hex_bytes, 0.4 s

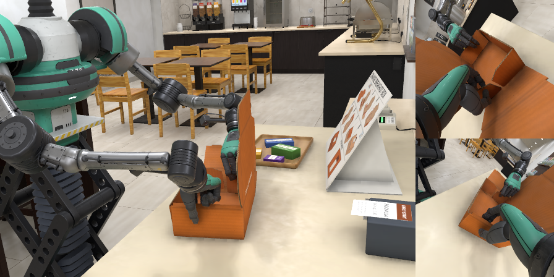R -48 443 896, 2 99 15, 21 -15 97, 13, tips 17 40 123, 25 68 126, 6 69 124, -9 40 62, -21 39 56. L 54 453 1120, 17 97 -16, 34 10 94, 0, tips 19 -36 106, 19 -50 107, 7 -45 62, -10 -43 56, -22 -42 50. Base. Camera 495, -2 28 96, 100 5 0

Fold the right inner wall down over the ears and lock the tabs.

7EC80D8017D47F57EDFF580F7FC7F88008008007F97FB7F480280B7CC7F780E7DB800800800800800800FFF800800800800800800800800800800800800800800800800800800
